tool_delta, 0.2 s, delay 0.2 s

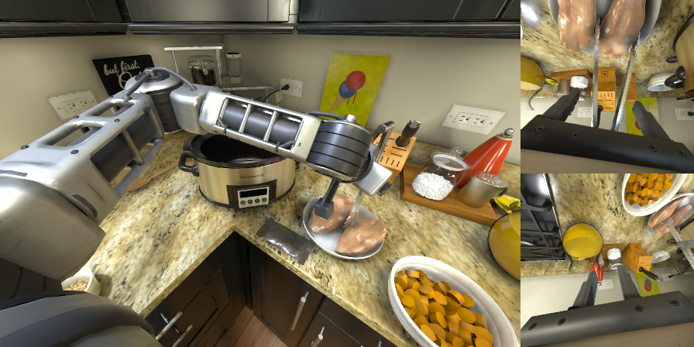R 464 151 64, 15 71 69, -98 0 21, 36. L 211 246 317, 56 60 57, -61 -17 77, 94. Base. Head 28 38. Camera 436, 0 62 79, 100 0 0

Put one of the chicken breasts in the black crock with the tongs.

R500500500 L525499526507504500500 B500500500
